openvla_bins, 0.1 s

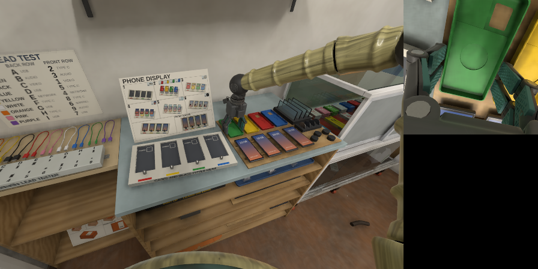R 161 -34 833, 1 76 65, 95 -21 24, 79. Base. Camera 1392, 0 -76 -65

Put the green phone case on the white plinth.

128 128 128 128 128 128 159 128 128 128
